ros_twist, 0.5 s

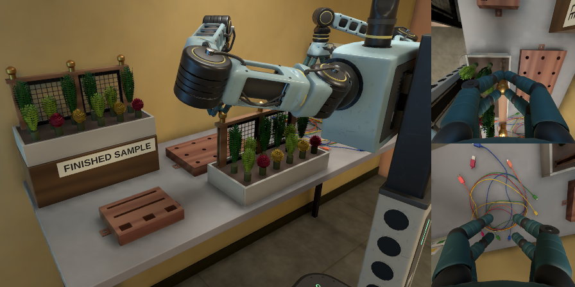R 360 -321 249, 0 1 -100, 42 91 1, 30, tips 19 -23 131, 19 23 131, -19 23 131, -19 -24 131. L 370 237 246, 1 -2 -100, 99 -17 1, 0, tips 18 8 130, 19 -5 131, -19 -11 129, -19 10 132. Base. Camera -248 900 552, 62 -66 -41, -73 -69 0

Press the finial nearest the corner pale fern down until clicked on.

right_twist: {linear: {x: 0.003, y: 0.003, z: 0.000}, angular: {x: 0.00, y: 0.00, z: 0.00}}
right_gripper: {position: 0.030}
right_thumb: {thumb_x: 0.000, thumb_y: 0.000, thumb_z: 0.000}
right_index: {index_x: 0.000, index_y: 0.000, index_z: 0.000}
right_middle: {middle_x: 0.000, middle_y: 0.000, middle_z: 0.000}
right_ring: {ring_x: 0.000, ring_y: 0.000, ring_z: 0.000}
left_twist: {linear: {x: 0.001, y: -0.022, z: 0.079}, angular: {x: 0.00, y: 0.00, z: 0.00}}
left_gripper: {position: 0.000}
left_thumb: {thumb_x: 0.000, thumb_y: 0.003, thumb_z: 0.000}
left_index: {index_x: 0.000, index_y: 0.000, index_z: 0.000}
left_middle: {middle_x: 0.000, middle_y: 0.000, middle_z: 0.000}
left_ring: {ring_x: 0.000, ring_y: 0.000, ring_z: 0.000}
cmd_vel: {linear: {x: 0.000, y: 0.000}, angular: {z: 0.000}}
